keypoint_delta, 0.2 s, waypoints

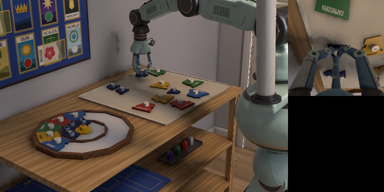R -23 657 1936, 0 100 0, 36 0 -93, 15, tips 0 -13 146, 15 9 146, -13 8 147. Base. Camera 707, 0 37 93, 100 1 0

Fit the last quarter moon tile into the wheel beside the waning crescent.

R488479464506500486496500513t500508496i489494495m512493494 B500500500
